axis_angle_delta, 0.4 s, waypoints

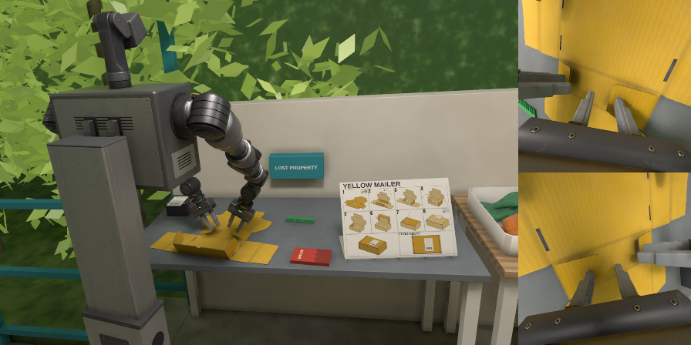R 566 -43 824, 0 47 -88, 1 88 47, 36. L 563 56 824, -1 -47 -88, 0 88 -47, 36. Base. Camera -863 -779 1624, 87 36 -33, 36 -93 -8

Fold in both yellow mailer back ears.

right position: -0.1 -0.1 0.8; rotation: -0.99 -0.02 0.12 2.3; gripper: 3.6
left position: 0.2 0.0 0.9; rotation: 0.99 -0.13 0.00 2.5
base: 0.0 0.0 0.0
